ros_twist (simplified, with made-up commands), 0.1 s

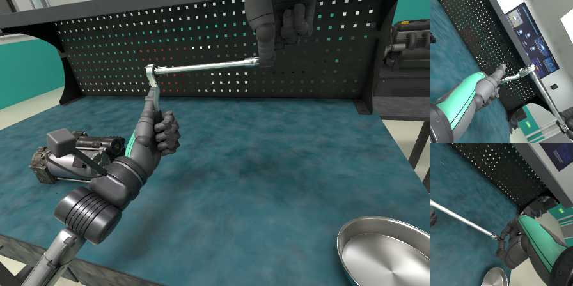R 563 66 1078, -1 -5 -100, 100 -3 -1, 0, tips 17 39 104, 19 53 109, 6 45 63, -10 43 56, -22 42 51. L 578 210 996, 65 -73 20, -74 -67 -4, 0, tips 64 -96 79, 23 -42 58, 5 -40 52, -12 -39 48, -29 -41 47. Head 19 13. Camera 233 30 1159, 80 32 -51, 31 -95 -10

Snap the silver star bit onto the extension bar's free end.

right_twist: {linear: {x: -0.002, y: -0.005, z: -0.004}, angular: {x: 0.00, y: 0.00, z: 0.00}}
right_gripper: {position: 0.000}
right_thumb: {thumb_x: 0.000, thumb_y: 0.000, thumb_z: 0.000}
right_index: {index_x: 0.000, index_y: 0.000, index_z: 0.000}
right_middle: {middle_x: 0.000, middle_y: 0.000, middle_z: 0.000}
right_ring: {ring_x: 0.000, ring_y: 0.000, ring_z: 0.000}
right_little: {little_x: 0.000, little_y: 0.000, little_z: 0.000}
left_twist: {linear: {x: 0.003, y: 0.005, z: 0.007}, angular: {x: 0.00, y: 0.00, z: 0.00}}
left_gripper: {position: 0.000}
left_thumb: {thumb_x: 0.000, thumb_y: 0.000, thumb_z: 0.000}
left_index: {index_x: 0.000, index_y: 0.000, index_z: 0.000}
left_middle: {middle_x: 0.000, middle_y: 0.000, middle_z: 0.000}
left_ring: {ring_x: 0.000, ring_y: 0.000, ring_z: 0.000}
left_little: {little_x: -0.010, little_y: -0.001, little_z: -0.007}
head: {pan: 0.00, tilt: 0.00}
